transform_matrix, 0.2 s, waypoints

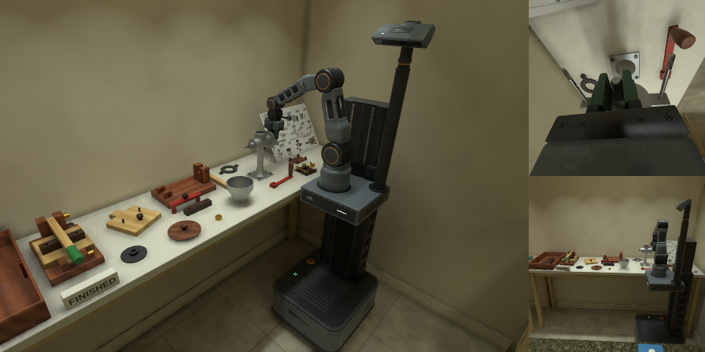R 46 -403 192, -1 -7 -100, 1 100 -7, 20. Base. Camera 1230 642 745, -66 -61 -44, -69 73 2
matrix: -1.000 0.007 -0.006 0.046 0.007 0.998 -0.070 -0.403 0.006 -0.070 -0.998 0.192; gripper: 0.020
base: 0.000 0.000 0.000

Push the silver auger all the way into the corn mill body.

matrix: -1.000 0.005 -0.005 0.054 0.006 0.998 -0.069 -0.403 0.005 -0.069 -0.998 0.192
